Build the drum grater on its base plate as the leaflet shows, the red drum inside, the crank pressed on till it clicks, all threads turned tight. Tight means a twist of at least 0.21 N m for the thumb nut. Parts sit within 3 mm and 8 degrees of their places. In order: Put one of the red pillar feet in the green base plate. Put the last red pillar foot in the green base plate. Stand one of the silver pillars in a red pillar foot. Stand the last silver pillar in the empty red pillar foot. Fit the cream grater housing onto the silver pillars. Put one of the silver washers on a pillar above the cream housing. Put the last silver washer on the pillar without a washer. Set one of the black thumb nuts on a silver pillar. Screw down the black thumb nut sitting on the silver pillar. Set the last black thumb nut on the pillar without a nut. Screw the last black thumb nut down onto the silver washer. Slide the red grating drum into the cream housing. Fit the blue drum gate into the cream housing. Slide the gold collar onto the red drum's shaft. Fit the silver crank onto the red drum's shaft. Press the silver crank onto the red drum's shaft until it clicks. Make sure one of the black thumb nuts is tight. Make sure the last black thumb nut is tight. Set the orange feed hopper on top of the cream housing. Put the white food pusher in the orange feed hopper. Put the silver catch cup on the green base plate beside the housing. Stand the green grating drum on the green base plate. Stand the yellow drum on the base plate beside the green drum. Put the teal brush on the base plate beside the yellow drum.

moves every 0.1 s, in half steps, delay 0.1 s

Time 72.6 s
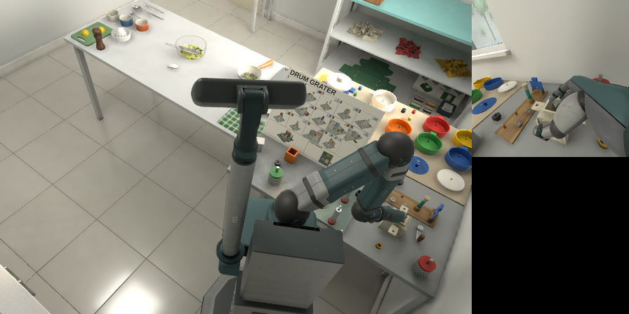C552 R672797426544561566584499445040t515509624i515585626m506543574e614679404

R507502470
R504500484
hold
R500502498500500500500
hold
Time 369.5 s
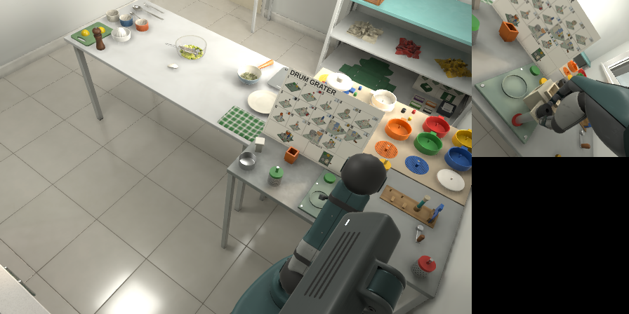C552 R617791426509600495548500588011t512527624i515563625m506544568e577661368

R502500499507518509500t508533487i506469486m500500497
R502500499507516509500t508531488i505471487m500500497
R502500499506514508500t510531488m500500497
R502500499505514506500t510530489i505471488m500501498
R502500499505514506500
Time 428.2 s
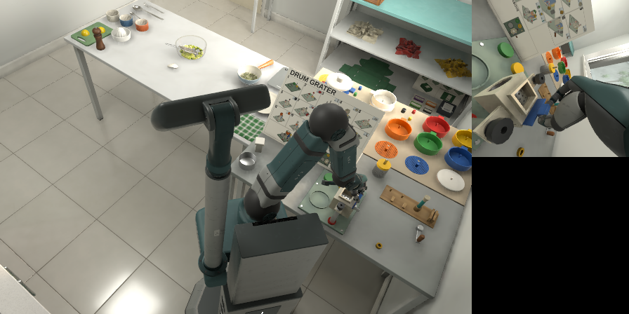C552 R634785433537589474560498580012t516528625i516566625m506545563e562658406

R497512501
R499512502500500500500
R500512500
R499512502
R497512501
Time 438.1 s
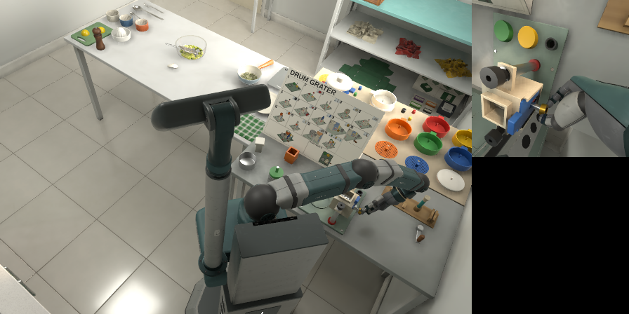C552 R643805428411522461515597520008t515531624i515565625m507545563e610726416

hold
R490500505497500501500
R479502510497500503500
R476502514494500504500
R480500514494500504500t501506498i501494498
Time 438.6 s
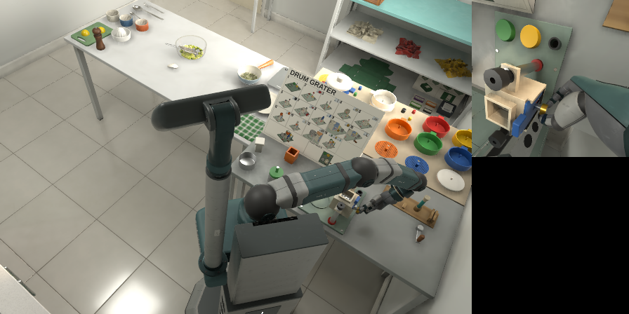C552 R640805430410520461514597519008t515531624i515565625m507545563e610725417

R488500509t500502500i500498500
Rt500499500i500501500
Rt500497500i500503500
Rt500496500i500504500
Ri500504500
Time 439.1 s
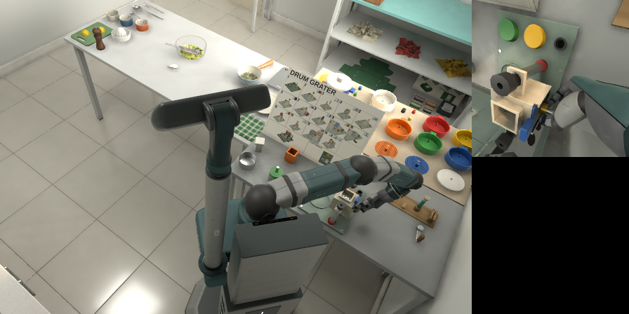C552 R638805431410518460512598517011t515529624i515567625m507545563e609724419

Rt500496500i500502500m500499503
Rm500499507
Rm500498507
Rm500499507
Rt501499500m500500505
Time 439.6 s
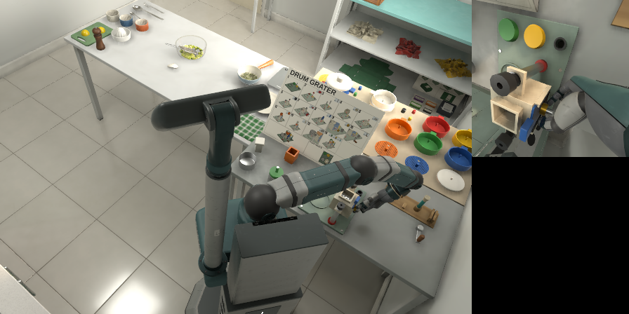C552 R638805431410518460512598517016t515525624i515570625m507543569e609724419

hold
hold
R519498488505500498500
R537498473508502495500
R540498455508506495500m500500501
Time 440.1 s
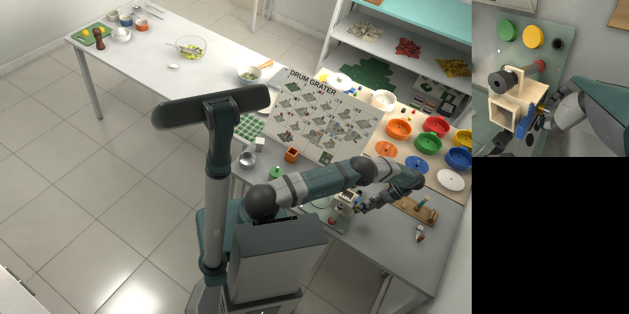C552 R641805430410520461514597519017t515524624i515570625m507543573e609725418

R533498440506512496500
R527498414503518499500
R525500392500526500500
R521500380500528500500
R514500386500526500500
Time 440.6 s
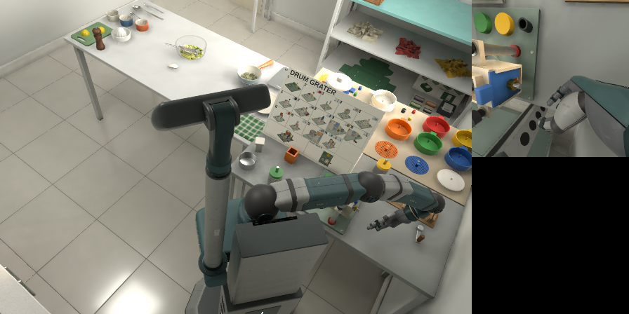C552 R649805409406523476519596519017t515524624i515570625m507543574e613727405

R508500409500522500500
R503500439500514500500
R500500472500508500500
hold
hold
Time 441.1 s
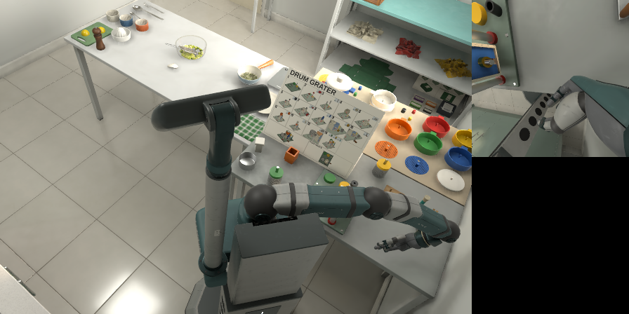C552 R650805391403523490522596516017t515524624i515570625m507543574e614727390

R501500504
hold
hold
hold
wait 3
R511500506495504490500t500496500i500503500
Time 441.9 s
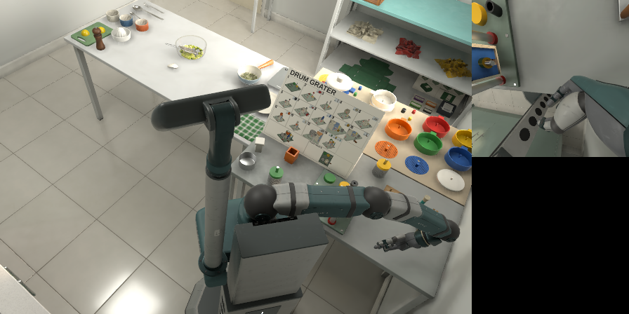C552 R650805392403523490522596516017t515524624i515570625m507543574e614727390

R526500511491508478500
R540498519487514465500
R549498524486520457500
R556498527486524452500
R556498527489526449500
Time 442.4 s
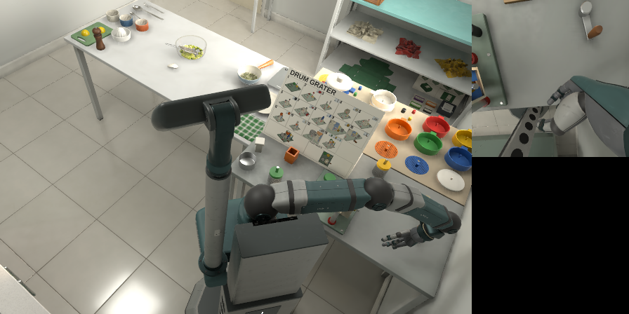C552 R660805396412547497547588503022t515521624i515573625m507543574e612718392

R555498529493526449500
R555496529495526449500
R554498528500528449500
R554500526501528449500
R552502527506528449500
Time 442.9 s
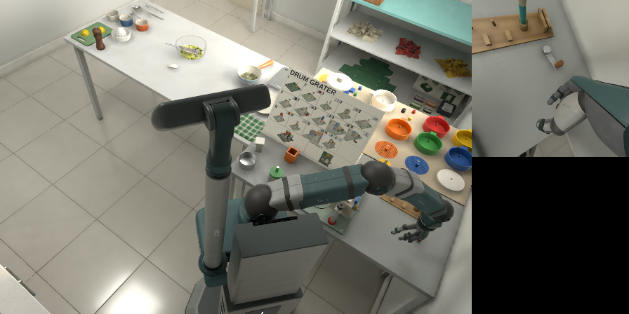C552 R675806404442581513579559483022t515520624i515573625m507543574e607702395

R552502527508528450500
R552502527512528451500
R552506527514528450500
R552510527518526451500
R550510527520524452500
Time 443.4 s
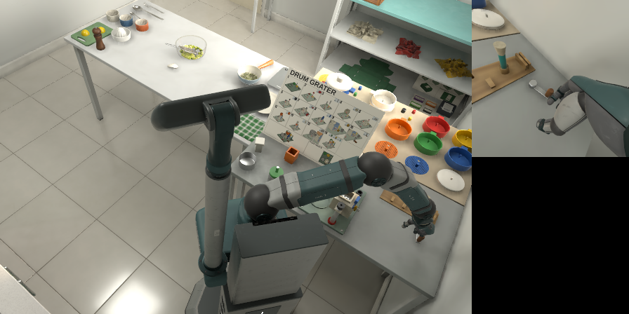C552 R691808412487594530591523465022t515520624i515573625m507543574e603694397

R544514525520520456500
R537516520517516464500
R525514513513510475500
R514512507507506486500
R508510503505502493500
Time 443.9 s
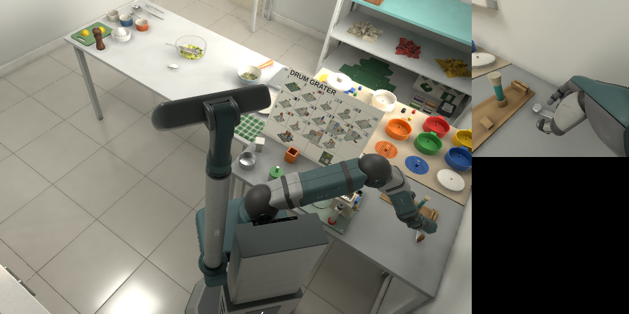C552 R702810418521588543589501454022t515520624i515573625m507543574e606699400

R504508501501502496500
hold
hold
R500500500500500500500
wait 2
R515506505
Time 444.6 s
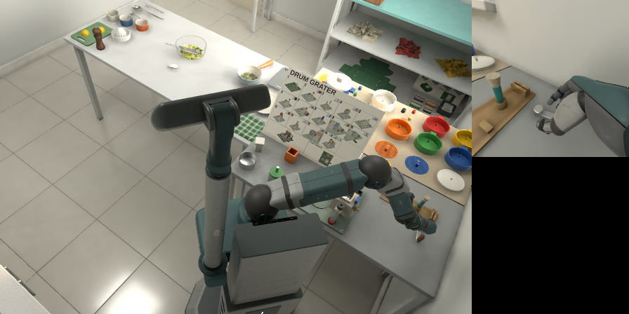C552 R703812418523587544588500453022t515520624i515573625m507543574e607701400

R531512509
R538518512500498500500
R536518511
R521522506
R508528501
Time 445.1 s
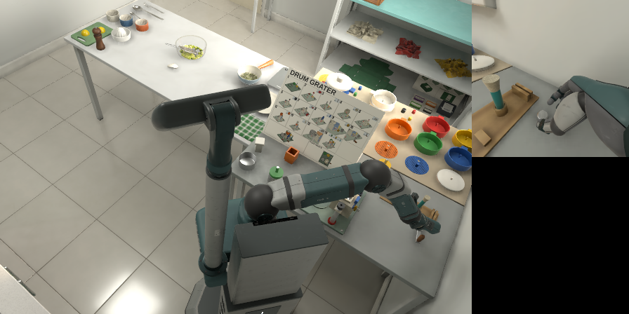C552 R709815420523587544589500454022t515520624i515573625m507543574e609708401

R501532498
R500530500t500505500i500495500
R498522499
R500512500t500502500i500498500
Rt500505499i500496499m500500499
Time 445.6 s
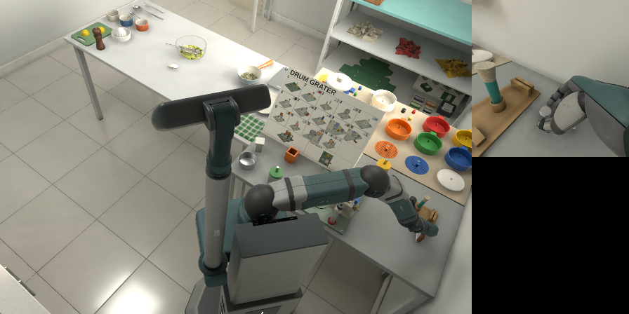C552 R710822421523587544589500454018t515523624i516570625m507543574e611714401

Rt500501500i500499500m499500500
Rt500504499i500495499m500500499
Rt500502501i500497501m500500501
Ri500496500
Rt500499500i500499500
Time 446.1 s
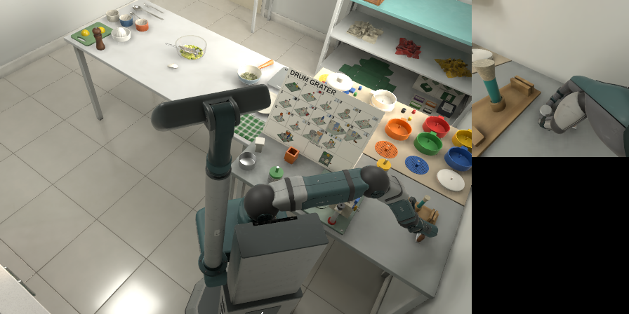C552 R711823421523587544589500454012t516527624i516566625m506543574e611715401

Rt500507498i501493498m500500498
Rt501514496i502487496m500500497
Rt501516495i502485495
Rt501517495i502484494m500500497
Ri502484495m500500497
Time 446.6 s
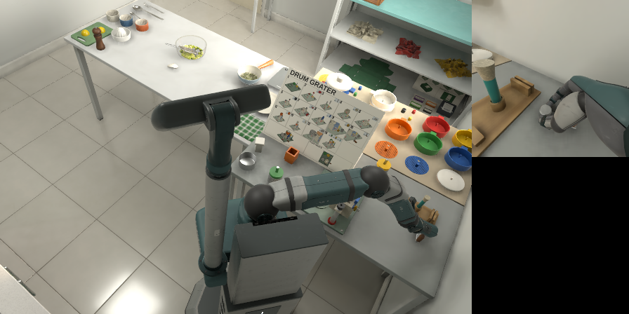C552 R711823421523587544589500454009t515529623i516564625m507543572e611715401

Rm500500497
Rm500500497
hold
Rm500500497
R500500500497498501500
R500500500492492504500m500500497
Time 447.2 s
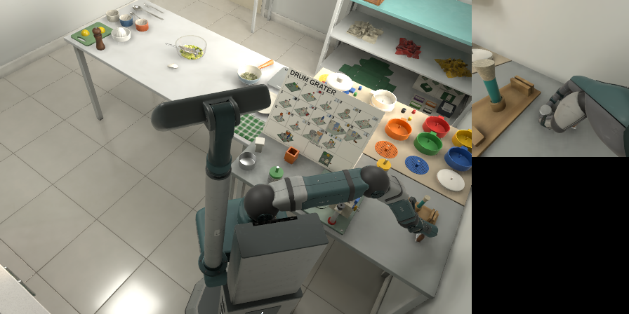C552 R711823421523587544589500454009t515529624i516564625m507543567e611715401

R501498503485484507500
R503498503475474510500
R504498506466464511500m500501498
R504498506464458510500
R504498506463456508500
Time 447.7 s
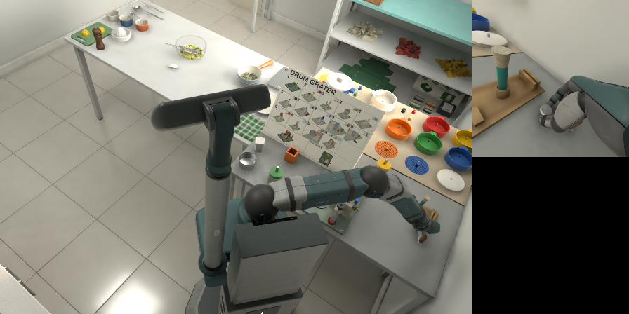C552 R711823421508595529597499475009t515529624i516564625m507544564e611716402

R502498507464454504500
R502498507465454502500
R500500506467454498500
R499500508468454495500
R497500508467454492500
